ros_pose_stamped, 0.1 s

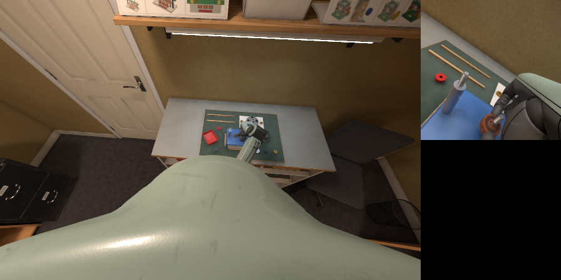R 582 -186 97, 1 7 -100, 100 -5 0, 14, tips 23 33 129, 23 79 131, 8 54 75, -13 51 67. Camera 94 2 915, 47 2 -88, 4 -100 0
pose: {position: {x: 0.5815, y: -0.1860, z: 0.0972}, orientation: {x: -0.724, y: -0.689, z: -0.027, w: 0.023}}
gripper: {position: 0.0145}
thumb: {thumb_x: 0.0234, thumb_y: 0.0328, thumb_z: 0.1291}
index: {index_x: 0.0230, index_y: 0.0789, index_z: 0.1308}
middle: {middle_x: 0.0085, middle_y: 0.0538, middle_z: 0.0752}
ring: {ring_x: -0.0134, ring_y: 0.0514, ring_z: 0.0671}

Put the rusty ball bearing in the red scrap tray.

pose: {position: {x: 0.5815, y: -0.1851, z: 0.1041}, orientation: {x: -0.724, y: -0.689, z: -0.027, w: 0.025}}
gripper: {position: 0.0000}
thumb: {thumb_x: 0.0254, thumb_y: 0.0568, thumb_z: 0.1171}
index: {index_x: 0.0280, index_y: 0.0549, index_z: 0.1168}
middle: {middle_x: 0.0087, middle_y: 0.0536, middle_z: 0.0759}
ring: {ring_x: -0.0134, ring_y: 0.0509, ring_z: 0.0673}
